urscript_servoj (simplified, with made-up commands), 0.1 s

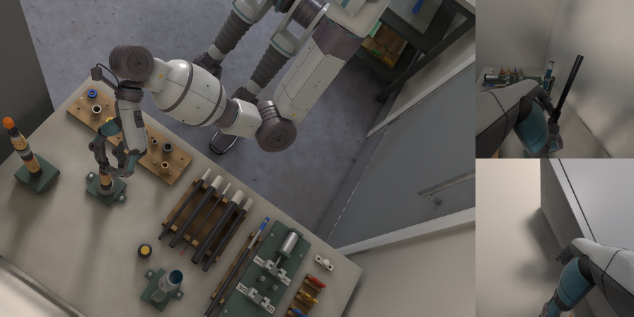R joints 90 62 -21 138 -121 78 -72, 585 -191 1483, 54 72 -43, 84 -48 25, 119, tips 21 -14 152, 30 130 154, 6 130 155. L joints 50 9 -47 109 -35 -111 128, 720 35 940, 74 -5 -67, -9 -100 -2, 9, tips 24 -36 134, 27 -75 136, 9 -56 79. Torso joints 487. Camera 930 294 1957, -41 -4 -91, -62 74 25
right: servoj([1.5666, 1.0792, -0.3687, 2.3999, -2.1172, 1.3583, -1.2643])
right: rq_move(0)
right: set_thumb([0.021, -0.014, 0.152])
right: set_index([0.030, 0.130, 0.154])
right: set_middle([0.006, 0.130, 0.155])
left: servoj([0.8672, 0.1549, -0.8218, 1.9005, -0.6123, -1.9417, 2.2406])
left: rq_move(236)
left: set_thumb([0.024, -0.036, 0.134])
left: set_index([0.027, -0.075, 0.136])
left: set_middle([0.009, -0.056, 0.079])
set_torso([0.487])

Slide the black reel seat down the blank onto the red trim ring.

left: servoj([0.8673, 0.1551, -0.8221, 1.8996, -0.6126, -1.9407, 2.2412])
left: rq_move(213)
left: set_thumb([0.024, -0.030, 0.133])
left: set_index([0.025, -0.084, 0.135])
left: set_middle([0.009, -0.056, 0.086])
